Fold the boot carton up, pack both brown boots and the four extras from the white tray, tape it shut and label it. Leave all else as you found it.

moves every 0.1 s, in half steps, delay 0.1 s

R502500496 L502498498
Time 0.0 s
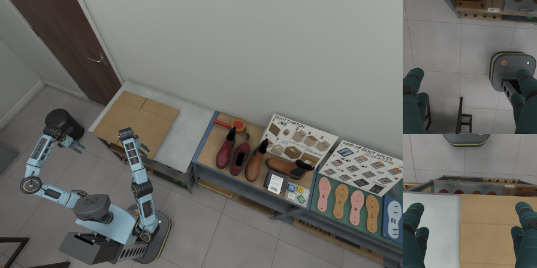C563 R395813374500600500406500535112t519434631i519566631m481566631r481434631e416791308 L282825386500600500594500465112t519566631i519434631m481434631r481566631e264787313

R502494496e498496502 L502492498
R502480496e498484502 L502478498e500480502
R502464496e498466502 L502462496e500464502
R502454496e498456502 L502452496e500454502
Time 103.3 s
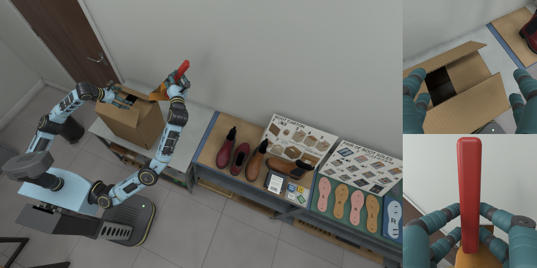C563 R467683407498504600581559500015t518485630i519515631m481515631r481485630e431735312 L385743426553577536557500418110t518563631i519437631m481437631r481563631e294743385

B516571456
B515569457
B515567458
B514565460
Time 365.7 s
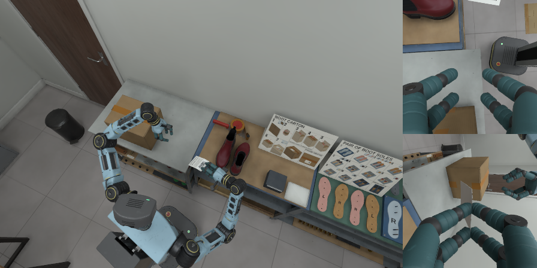C563 R500787338426534558473406520000t518497630i519507630m481506630r481495630e524824259 L444774381530594485454500411030t519523631i519477631m481477631r481523631e361759367

B503543517
B503550519
B503555521
B504559523
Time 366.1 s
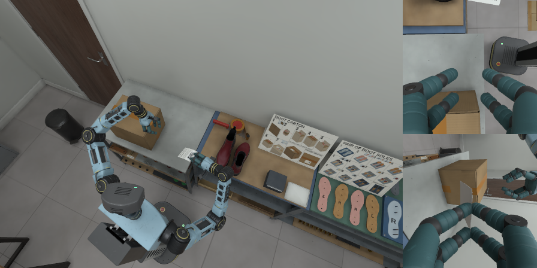C563 R480787355423534554472406519000t518497630i519507630m481506630r481495630e508824278 L422774396531594486458500409030t519523631i519477631m481477631r481523631e339759377

B504563525
B504565526
B504566526
B504565526
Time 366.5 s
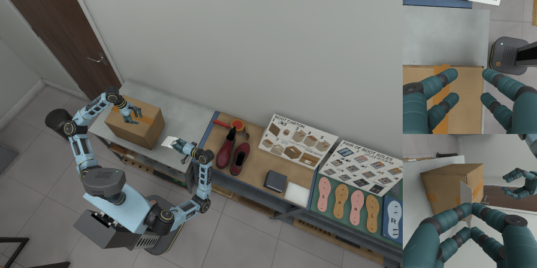C563 R451787377419534548470406517000t518497630i519507630m481506630r481495630e485824302 L391774413532594488465500406030t519523631i519477631m481477631r481523631e309759388

B504563525
B503560524
B503555522
B503550519
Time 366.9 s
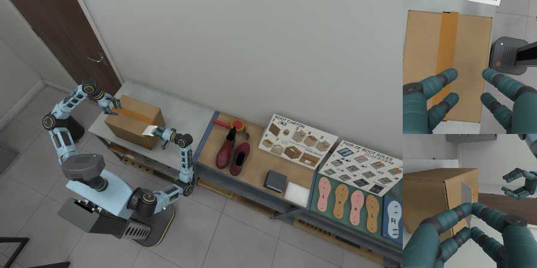C563 R421787396416534542469406515000t518497630i519507630m481506630r481495630e462824323 L358774427533594491472500404030t519523631i519477631m481477631r481523631e280759396

B503543517
B503536514
B502527511
B501519507
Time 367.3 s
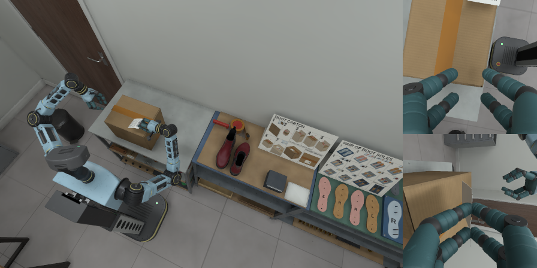C563 R401786408414534538468406513000t518497630i519507630m481506630r481495630e447824335 L336774436534594492477500403030t519523631i519477631m481477631r481523631e262759400

B501510504
hold
hold
hold
